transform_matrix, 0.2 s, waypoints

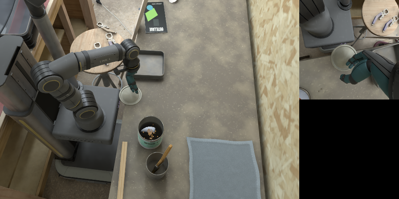R 270 92 59, 40 -61 -68, -37 57 -73, 30, tips 13 18 104, 18 61 105, 4 60 105. Camera 365 -435 1015, -2 46 -89, 99 11 3
matrix: -0.834 -0.375 0.404 0.270 -0.551 0.566 -0.613 0.092 0.001 -0.734 -0.679 0.059; gripper: 0.030; thumb: 0.013 0.018 0.104; index: 0.018 0.061 0.105; middle: 0.004 0.060 0.105

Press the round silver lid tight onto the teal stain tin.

matrix: -0.839 -0.220 0.498 0.202 -0.544 0.346 -0.764 0.119 -0.004 -0.912 -0.410 0.056; middle: 0.003 0.060 0.105
